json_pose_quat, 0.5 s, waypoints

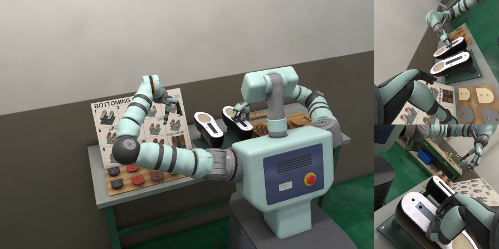R 447 -38 145, -7 0 -100, 0 100 0, 10, tips 14 23 91, 14 55 92, 5 37 60. L 435 286 249, 0 0 -100, -58 82 0, 81, tips 13 10 103, 18 -89 104, 3 -90 105. Base. Camera -710 601 913, 82 -27 -51, -33 -94 -4
{"right": {"position": [0.447, -0.038, 0.145], "rotation": [0.036, -0.002, -0.999, 0.002], "gripper": 0.010, "thumb": [0.014, 0.023, 0.091], "index": [0.014, 0.055, 0.092], "middle": [0.005, 0.037, 0.060]}, "left": {"position": [0.435, 0.286, 0.249], "rotation": [0.001, 0.303, -0.953, 0.001], "gripper": 0.081, "thumb": [0.013, 0.010, 0.103], "index": [0.018, -0.089, 0.104], "middle": [0.003, -0.090, 0.105]}, "base": [0.000, 0.000, 0.000]}

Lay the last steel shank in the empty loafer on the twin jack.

{"right": {"position": [0.448, -0.042, 0.145], "index": [0.014, 0.056, 0.092], "middle": [0.005, 0.037, 0.062]}}
